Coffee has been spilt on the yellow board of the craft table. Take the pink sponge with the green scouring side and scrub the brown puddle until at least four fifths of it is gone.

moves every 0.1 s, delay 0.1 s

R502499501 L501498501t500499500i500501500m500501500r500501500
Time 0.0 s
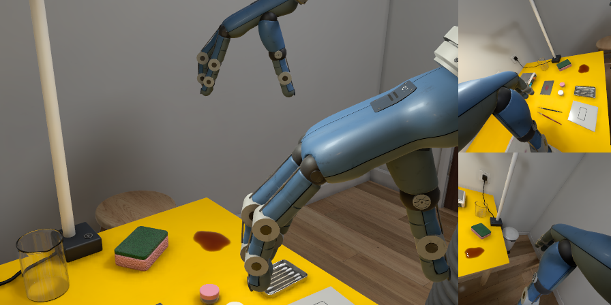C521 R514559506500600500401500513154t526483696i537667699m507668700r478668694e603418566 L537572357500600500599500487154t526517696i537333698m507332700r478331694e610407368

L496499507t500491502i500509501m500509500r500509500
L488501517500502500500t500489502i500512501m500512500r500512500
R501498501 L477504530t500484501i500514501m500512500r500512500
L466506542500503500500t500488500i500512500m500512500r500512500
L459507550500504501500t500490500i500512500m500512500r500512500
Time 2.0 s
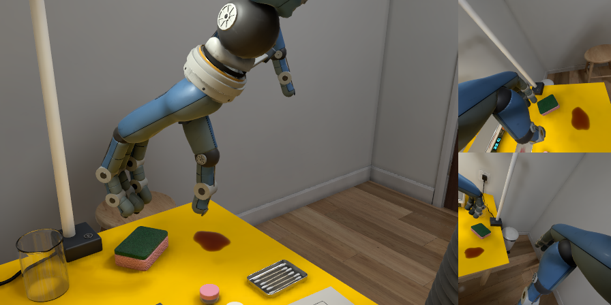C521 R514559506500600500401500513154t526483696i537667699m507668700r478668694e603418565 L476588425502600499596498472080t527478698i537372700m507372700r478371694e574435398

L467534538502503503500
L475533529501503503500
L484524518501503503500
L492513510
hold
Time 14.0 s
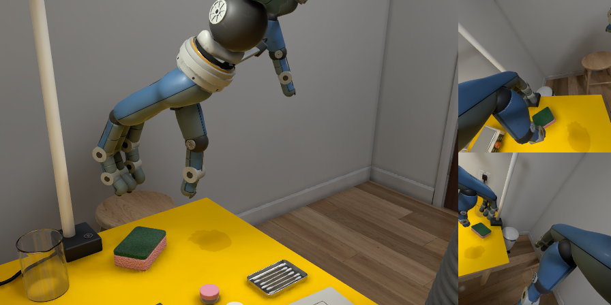C521 R514559506500600500401500513154t526483696i537667699m507668700r478668694e603418565 L475583435498600500595502468077t526477698i537374699m507373700r478373694e574432407

hold
L504500503
hold
hold
L503498502
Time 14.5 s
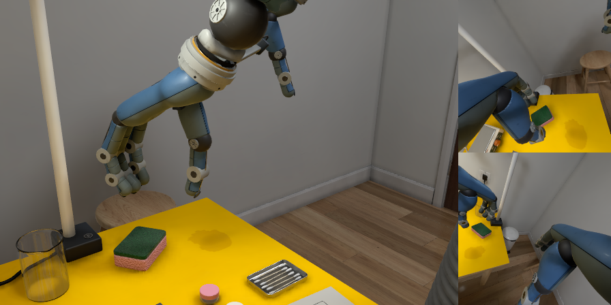C521 R514559506500600500401500513154t526483696i537667699m507668700r478668694e603418565 L476584435500600500595500468077t526477698i537374699m507373700r478373694e574432404

hold
hold
hold
hold
hold
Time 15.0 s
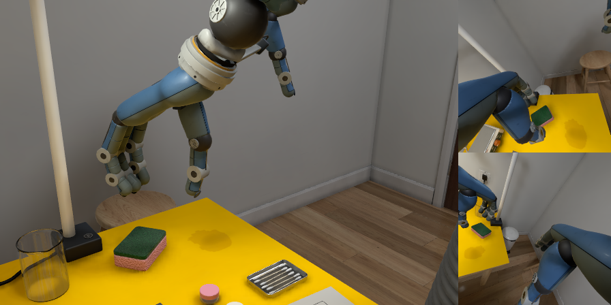C521 R514559506500600500401500513154t526483696i537667699m507668700r478668694e603418565 L476584435500600500595500468077t526477698i537374699m507373700r478373694e574433403

hold
hold
hold
hold
hold
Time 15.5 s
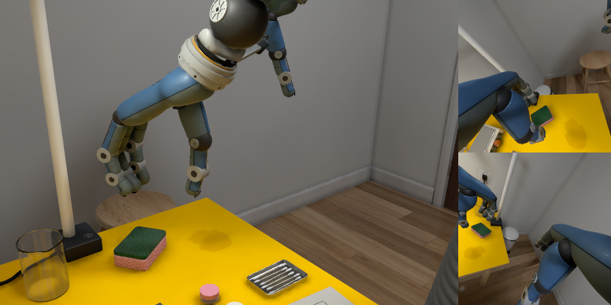C521 R514559506500600500401500513154t526483696i537667699m507668700r478668694e603418565 L476584435500600500595500468077t526477698i537374699m507373700r478373694e574433403

done
